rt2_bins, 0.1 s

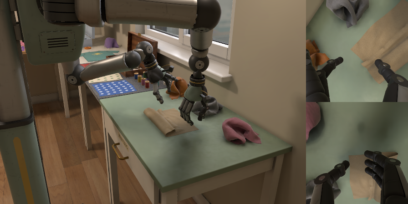R 537 -132 821, -2 1 -100, -100 2 2, 35, tips 0 -27 145, 23 26 147, 0 26 147, -23 26 147. L 521 99 849, 39 -11 -91, -74 -63 -24, 75, tips 0 53 145, 23 -103 129, 0 -41 147, -23 -102 129. Base. Camera -33 -996 1327, 38 84 -39, 91 -41 -1

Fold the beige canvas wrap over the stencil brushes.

0 129 130 127 128 128 128 182 128 128 128 128 128 128 128 128 128 128 128 128 129 128 127 129 132 120 140 128 126 128 128 128 128 128 131 128 128 128 128 128 128 128
